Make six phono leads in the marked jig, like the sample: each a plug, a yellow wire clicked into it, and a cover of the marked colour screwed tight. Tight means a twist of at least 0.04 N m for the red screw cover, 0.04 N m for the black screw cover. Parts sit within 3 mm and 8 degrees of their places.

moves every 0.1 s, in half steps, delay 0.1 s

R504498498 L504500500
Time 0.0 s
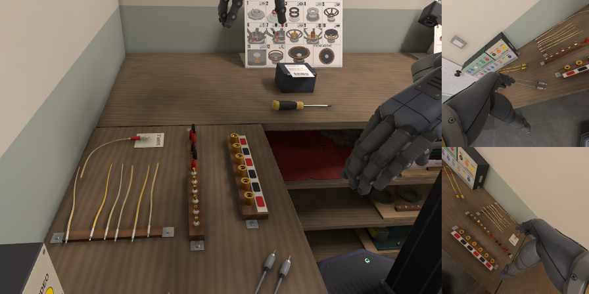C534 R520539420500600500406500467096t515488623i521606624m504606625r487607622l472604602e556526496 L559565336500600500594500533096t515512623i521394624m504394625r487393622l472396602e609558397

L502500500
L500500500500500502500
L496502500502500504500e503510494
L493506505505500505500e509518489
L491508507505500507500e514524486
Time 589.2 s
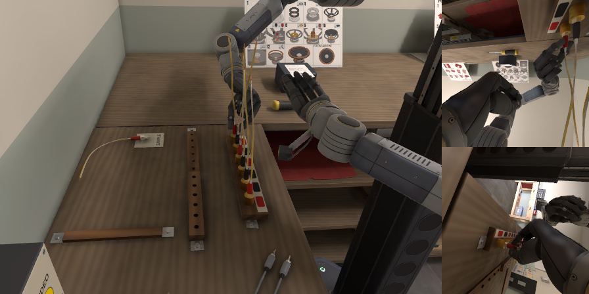C534 R515608433456561434583500445000t514535624i516557626m506544566r491540559l479540553e557534522 L542575430454454576461434436000t515459623i522449626m504450625r488449622l473447609e612590321

R507498491500574500500t504509498m500500497
R501498496500530500500m500501498r500501499l500501499
hold
hold
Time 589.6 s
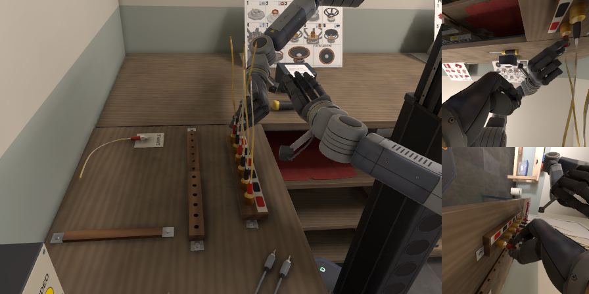C534 R515607432433561458553500415001t515535625i516556625m506545563r490541557l478541551e579535522 L543575429454454576461434436000t515459623i522449626m504450625r488449622l473447609e612590321

Rr500502499
hold
Rt502506498i501495498r500501500
R500500500t500501500i500499500r500499500
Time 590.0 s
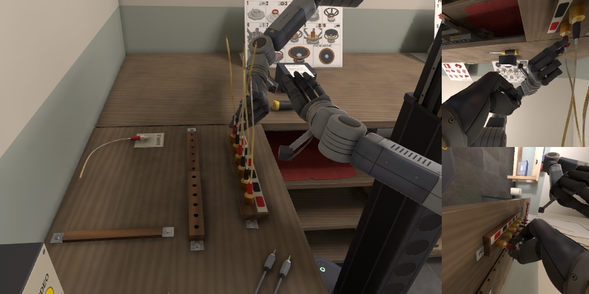C534 R515607432433561458553500415001t515535625i516556625m506545563r490543556l478542551e579535522 L542575430454454576461434436000t515459623i522449626m504450625r488449622l473447609e612590321

R502498504500496502500t500499500i500501500
R513496510500484502500t500497500i500502500r500499500
R519492522502464500500t500496500i499503500
R512486535502440500500t500494500i499506500m500500502r500499502l500499501
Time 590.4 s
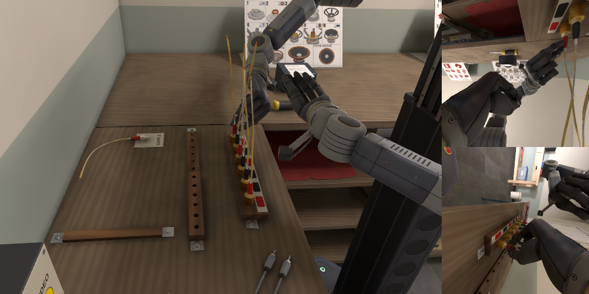C534 R517607434437561453560500420004t515533625i516558626m506545563r490542556l478542551e580534522 L542575430454454576461434436000t515459623i522449626m504450625r488449622l473447609e612590321

R496484545500424500500t500496500m500501504r500497503
R474482548500414500500m500499505r500499506l500498505
R457482546500410500500t501500500m500498507
R450482538500410500500r500500503
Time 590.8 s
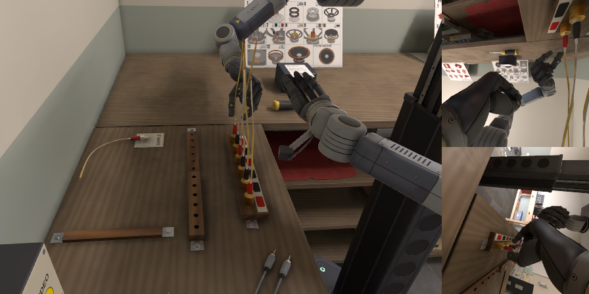C534 R516603443473561426594501467011t515529625i515564626m506545568r490540561l478540554e561529523 L542575430454454576461434436000t515459623i522449626m504450625r488449622l473447609e612590321

R453482528502414500500m500499504r500500502l501500502
R462486519502420500500m500500502r500500502
R473490513502438500500m500500502r500500502l500500502
R489494505500468500500r500500502l500500502
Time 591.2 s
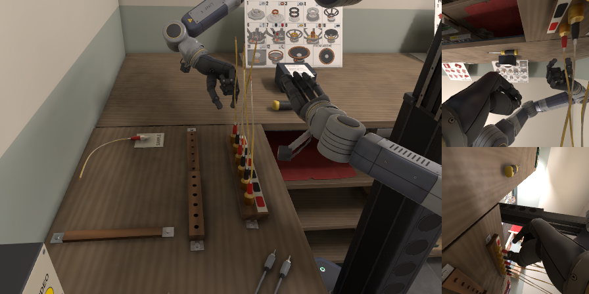C534 R508600449517561423598500522010t515529625i515564626m507543572r490540564l479539557e530528513 L542575430454454576461434436000t515459623i522449626m504450625r488449622l473447609e612589321

hold
Rl500500501
Rr500500501
hold
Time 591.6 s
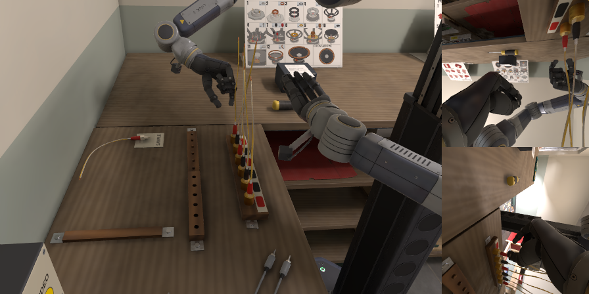C534 R507599450528561426594500535010t515529625i515564626m507543574r490540566l478539559e524528509 L542575430454454576461434436000t515459623i522449626m504450625r488449622l473447609e612589321

hold
R502502498
hold
hold
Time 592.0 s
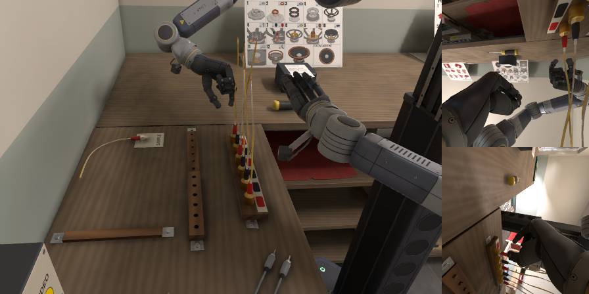C534 R507600450527561426594500535010t515529625i515564626m507543574r490540566l478539559e524528509 L542575430454454576461434436000t515459623i522449626m504450625r488449622l473447609e612590321

hold
Ri500501500
Rt499493501i499510501
Rt499479502i499524502
Rt500467500i500534499
Rt501467497i501530496
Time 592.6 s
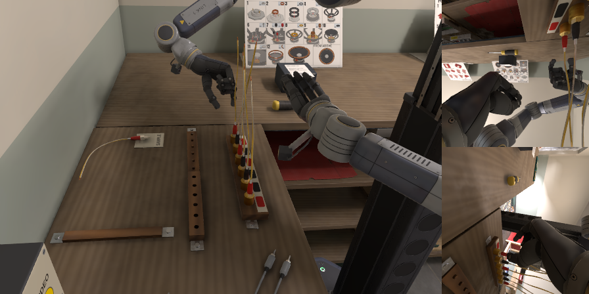C534 R507600450527561426594500535024t514521626i514576627m507543574r490540566l478539559e524528509 L542575430454454576461434436000t515459623i522449626m504450625r488449622l473447609e612590321

hold
hold
hold
hold
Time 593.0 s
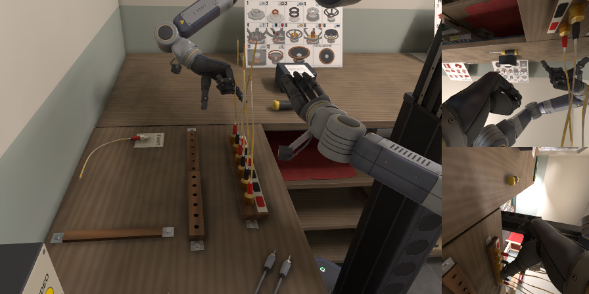C534 R507600450527561426594500535071t515489623i515605624m506543574r490540566l478539559e524528509 L542575430454454576461434436000t515459623i522449626m504450625r488449622l473447609e612590321

hold
R501500494500494500500t500501500i500496501
R503502492498488498500t500509501i500484501
R502504488498486498500t500515501i500482497
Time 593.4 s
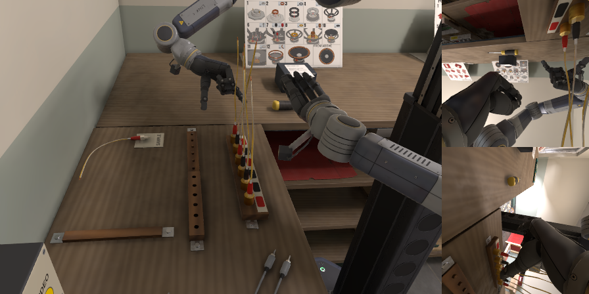C534 R507600450530561427593500538069t515489623i515603624m506543574r490540566l478539559e523528508 L542575430454454576461434436000t515459623i522449626m504450625r488449622l473447609e612590321

R502504486498484498500t500514498i500485492
R502504484498482498500t500512492i501487483
R504506481498482496500t500513484i501490487
R503508479498482496500t500510486i501491493
